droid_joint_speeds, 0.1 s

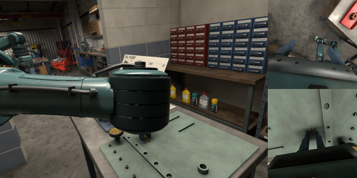R joints 80 69 -95 106 -98 77 -30, 422 -346 12, 0 0 -100, -92 38 0, 22. L joints 101 77 -79 125 105 -106 50, 336 319 214, 0 0 -100, 0 -100 0, 110. Torso joints 404. Base. Camera 11 -631 376, 75 57 -33, 58 -81 -10

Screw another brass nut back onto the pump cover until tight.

[0.00, 0.00, 0.00, -0.01, 0.00, -0.01, 0.00, 1.00, 0.00, -0.01, 0.00, -0.01, 0.00, 0.00, 0.00, 0.00, 0.000, 0.000, 0.000, 0.00]
